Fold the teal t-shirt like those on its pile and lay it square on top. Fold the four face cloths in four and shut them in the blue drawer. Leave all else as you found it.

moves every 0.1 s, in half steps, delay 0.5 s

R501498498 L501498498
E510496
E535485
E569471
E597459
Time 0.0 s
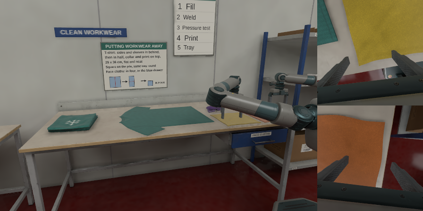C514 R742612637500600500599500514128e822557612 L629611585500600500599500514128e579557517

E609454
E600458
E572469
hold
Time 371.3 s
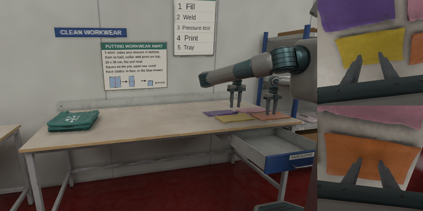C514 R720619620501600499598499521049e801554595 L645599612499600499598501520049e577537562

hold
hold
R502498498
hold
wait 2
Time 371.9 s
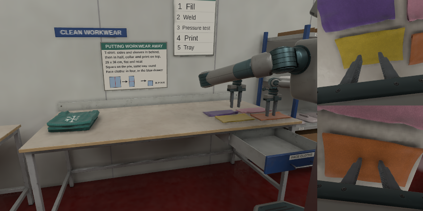C514 R720620620501600499598499521049e801554595 L645599612500600499598501520049e577537562

R500500498
hold
R500502498
R500504498
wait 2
R500502498
L500498498
R500504498500500500496
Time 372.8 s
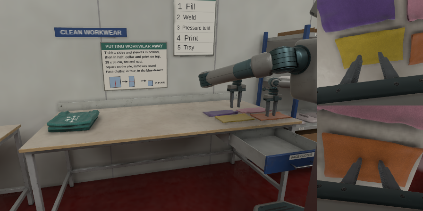C514 R720620620501600499598500521049e801554595 L645599612500600499598501520049e577537562

hold
R500504498500500500497
hold
R500502498500500500496
hold
R500504498500500500497
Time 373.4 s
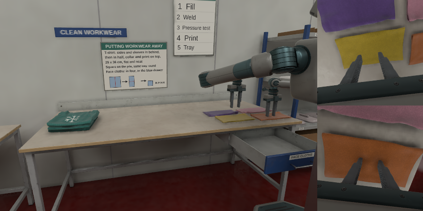C514 R720621620501600499598500521046e801555595 L645599612500600499598501520049e577537562

hold
R500504498500500500496
hold
R500502498500500500497
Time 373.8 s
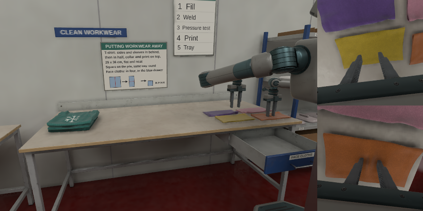C514 R720621620500600499598500521041e801555595 L645599612500600499598501520049e577537562

hold
R500504498500500500496
hold
R502504498500500500497
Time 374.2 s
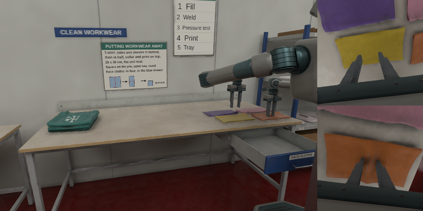C514 R720621620500600499598500521035e801555595 L645599612500600499598501520049e577537562

hold
R500502498500500500496
R500504498
R500504498500500500497
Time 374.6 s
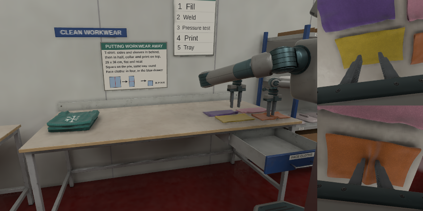C514 R720621620500600499598500521029e801555595 L645599612500600499598501520049e577537562

hold
R500502498500500500496
hold
R500504498500500500497
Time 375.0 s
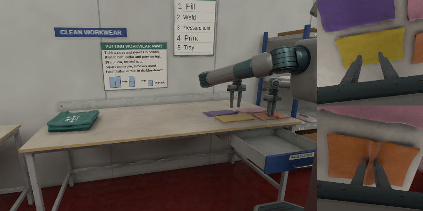C514 R720621620500600499598500521023e801555595 L645599612500600499598501520049e577537562

hold
R500504498500500500496
hold
R500504498500500500496
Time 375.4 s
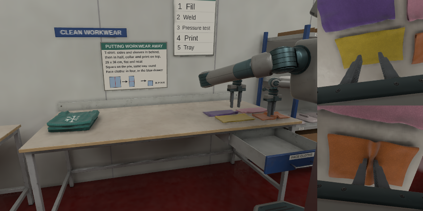C514 R720621620500600499598500521019e801555595 L645599612500600499598501520049e577537562

hold
R500502498500500500496
hold
R500504498500500500496
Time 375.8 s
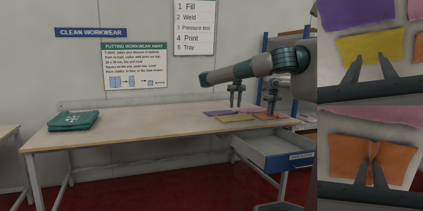C514 R720621620500600499598500521015e801555594 L645599612500600499598501520049e577537562

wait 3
R500502498500500500497
R500504498
hold
hold
R500492498
R500482498
R500466498502500500497 L500498498
R500450498502500500497
R500434498
R498424498
R500420498
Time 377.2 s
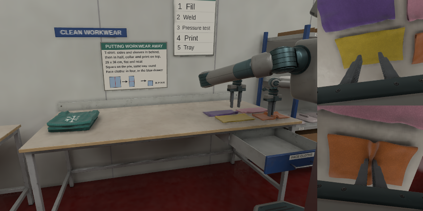C514 R720620620500600499598500520011e801554595 L645599612500600499598501520049e577537562

R498418498
R500418498e495452521
R500418498e498434526
R500424498e501432525
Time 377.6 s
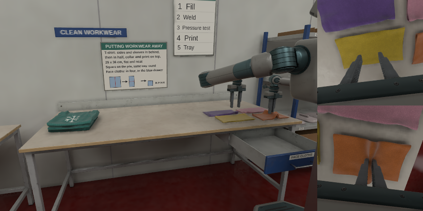C514 R720612620500600500598500520011e802550596 L645599612500600499598501520049e577537562

R500432498e502434521
R498446498e501444516
R498460498e499454512
R499476496
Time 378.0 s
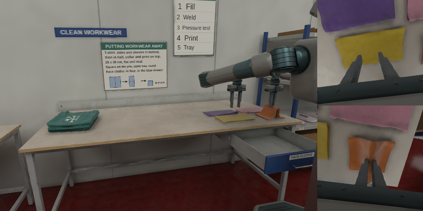C514 R720598620500600500598500521011e802543600 L645599612499600499598501520049e577537562

hold
hold
hold
hold
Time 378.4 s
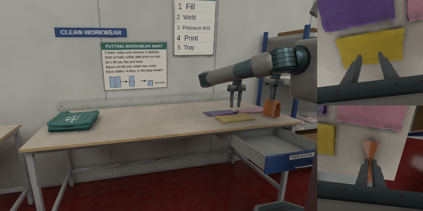C514 R720587620500600500598500520011e802532603 L645599612500600499598501520049e577537562

hold
hold
hold
hold
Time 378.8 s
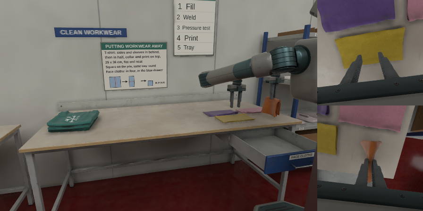C514 R720585620500600500598500520011e802531603 L645599612499600499598501520049e577537562

hold
R500498498
hold
hold
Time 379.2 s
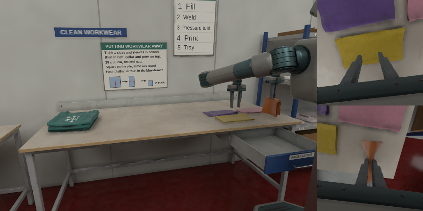C514 R720585620500600500598500520011e802531603 L645599612500600499598501520049e577537562

hold
hold
hold
hold
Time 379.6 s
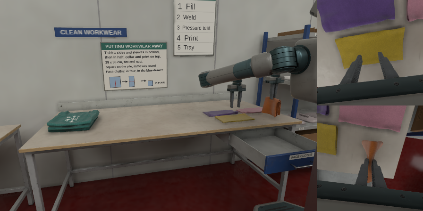C514 R720585620500600500598500520011e802531603 L645599612500600499598501520049e577537562

hold
hold
R497498487
R494498472
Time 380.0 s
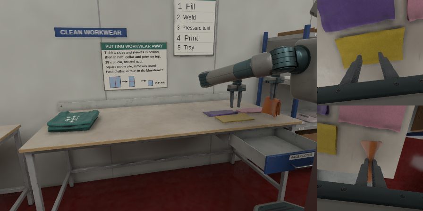C514 R720585620500600500598500520011e802531603 L645599612500600499598501520049e577537562

R486498452500500502500
R481496437
R474496421499500504500
R469498409499500504500
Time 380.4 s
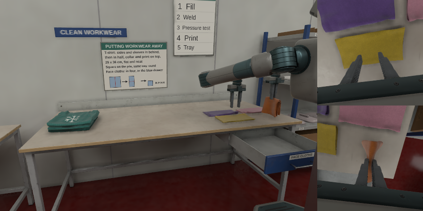C514 R720585620500600500598500520011e802531603 L645599612500600499598501520049e577537562

R464498404499500506500
R460498403e462500514
R457498407499500506500e459486518
R454498408e450484522
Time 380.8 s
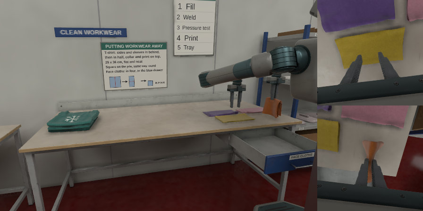C514 R718585612499600500598501520011e801532603 L645599612500600499598501520049e577537562

R450500409496500507500
R446500408496500509500
R442504408495500511500
R438506409495500511500
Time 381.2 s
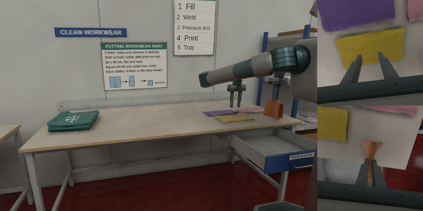C514 R711585597496600500598503520011e795533605 L645599612499600499598501520049e577537562

R436510410495500511500
R432512416497500512497
R433516422497500512500
R431518432497500512500
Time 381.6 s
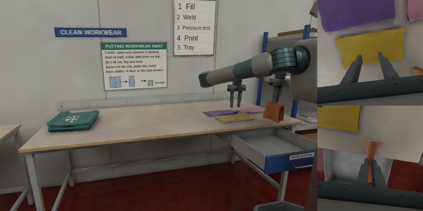C514 R702586582492600499598508520011e785535608 L645599612500600499598501520049e577537562

R431524440494500517500
R432532446494500525500
R433546453493500531500
R434558457493500533500
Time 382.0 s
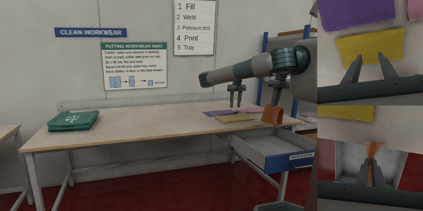C514 R691588568486599498597514520010e771541609 L645599612500600499598501520049e577537562

R432570463492498535500e534610440
R433576467492500535500
R438580476494500538500
R444580486494500538500
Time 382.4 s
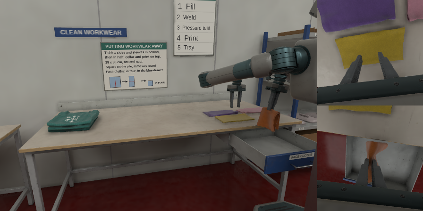C514 R679592558476597495595525519010e763551605 L644599612500600499598501520049e577537562

R448580493493500540500
R452578496491500539500
R459574499492500537500
R467568501495500534497e557542443
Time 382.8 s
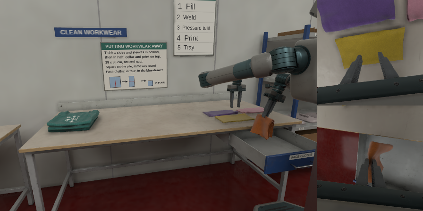C514 R667604552457590491588544518009e768569595 L644599612500600499598501520049e577537562

R475556503496502526500e544528456
R483542502498502520500e529518470
R491524504e518510481
Re510506492
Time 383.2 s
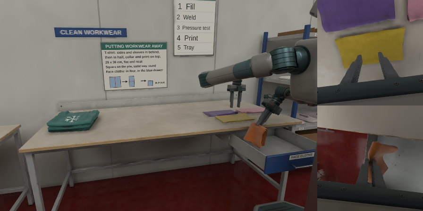C514 R658618550439578487577562515009e779581583 L645599612500600499598501520049e577537562

hold
hold
hold
R500498498500500502500
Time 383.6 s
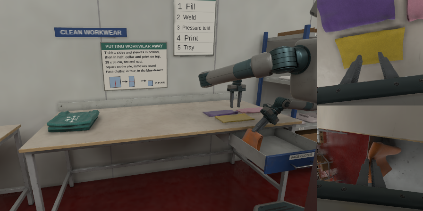C514 R653627551429568485567573513008e785586577 L645599612500600499598501520049e577537562

hold
hold
hold
hold
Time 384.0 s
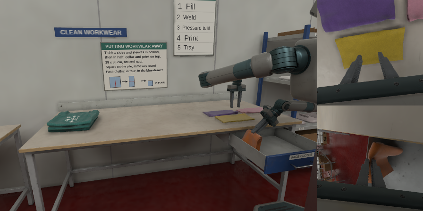C514 R653628551428567485566574513008e785586576 L645599612500600499598501520049e577537562

R494502499
R488508497
R490516500502498500500
R498524502
R516530503
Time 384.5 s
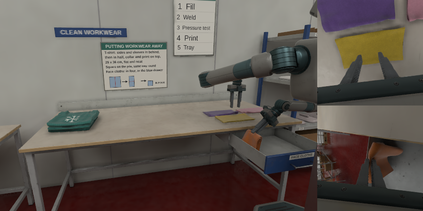C514 R653628551427567485566574513008e785586576 L645599612500600499598501520049e577537562

R532534505
R543532507
R549530509
R551528509
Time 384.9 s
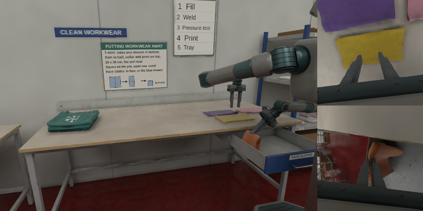C514 R651630551427567485565574514008e784587576 L644599612500600499598501520049e577537562

R549528509
R547528508e538480502
R545532508500500498500e534480505
R543534509e530482502
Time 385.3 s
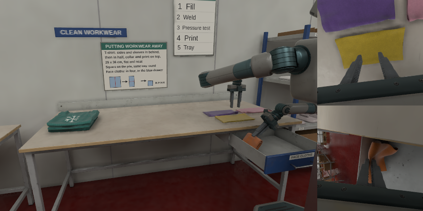C514 R657636553427567485565574514008e790586574 L645599612500600499598501520049e577537562

R543536509501500496500
R541536509
R541536507
R541538507500500498500
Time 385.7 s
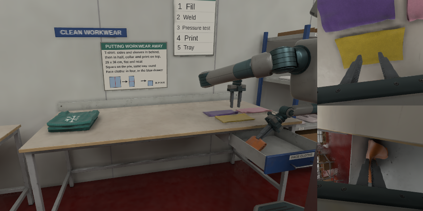C514 R665641554427567485566574514008e798584573 L645599612500600499598501520049e577537562

R541536507501500496500
R540532507
R536528506501500496500
R530522504501500496500
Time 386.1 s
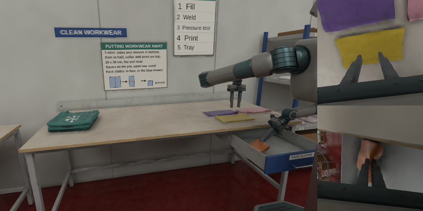C514 R672647556428568485567573514008e803582572 L645599612500600499598501520049e577537562

R522514503501500496500
hold
hold
hold
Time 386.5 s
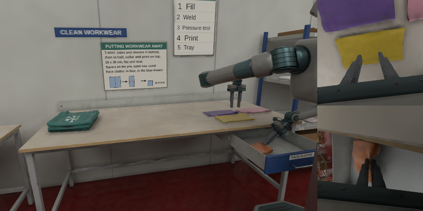C514 R679653557430569486568572514008e807580571 L645599612500600499598501520049e577537562

hold
hold
hold
R500498500500500500504
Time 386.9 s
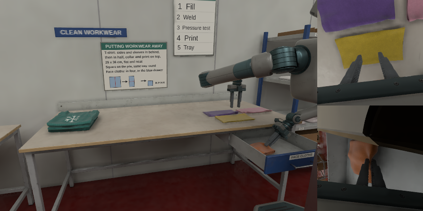C514 R682655558431571486569571515008e809579571 L645599612500600499598501520049e577537562

hold
R500498500500500498513
R500496498
R500496498500500500503
R500496498
R500496500500500500500
hold
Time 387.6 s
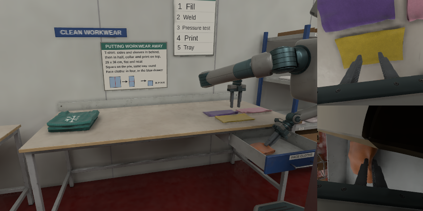C514 R682655558431571486569571515021e809579571 L645599612500600499598501520049e577537562

hold
hold
R511492498
R518484500
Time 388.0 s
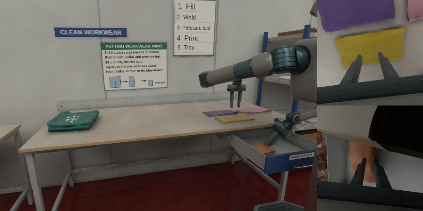C514 R682655558431571486569571514024e809579571 L645599612500600499598501520049e577537562

R528472504
R526460504502500500496
R511444505510502494500
R493436503518506485500e489508502
R473440502523508478500e456528505
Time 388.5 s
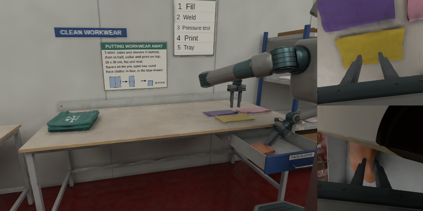C514 R683654558431571486570570515024e810578571 L645599612500600499598501520049e577537562

R458452505526510477500e426540511
R446470505526510475500e399548513
R434482502526508475496e374550515
R424488500524508475500e355548518
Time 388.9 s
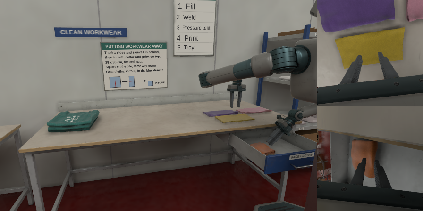C514 R686647559432573488571569516024e813576571 L645599612499600499598501520049e577537562

R418490499524508475496e343542515
R421496497522508476500e346532510
R427502498519506478497
R439516499514506481500
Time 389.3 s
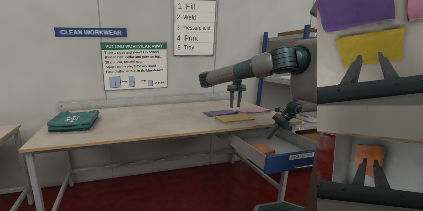C514 R679640560443582502580556521016e798584573 L645599612499600499598501520049e577537562

R449528499512504484497
R462532498507502487500
R474528498506502491500
R486516499
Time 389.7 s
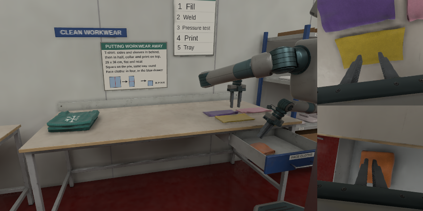C514 R666639560456588515588540524008e773590575 L644599612500600499598501520049e577537562

R494508499
R500502500500500500500
hold
R502498498
